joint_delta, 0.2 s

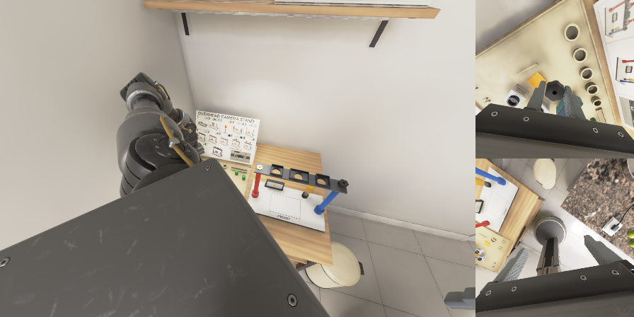R joints 128 28 -92 137 -74 35 -156, 351 -161 536, 0 0 -100, 0 -100 0, 110. L joints 56 87 -118 79 -29 8 0, 208 713 106, 0 0 -100, 100 6 0, 35. Torso joints 920. Base. Head 58 49. Camera 91 66 833, 35 56 -75, 85 -53 0

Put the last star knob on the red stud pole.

R500501500501500500500500 L539513547594414428578465 B500500500 E499500
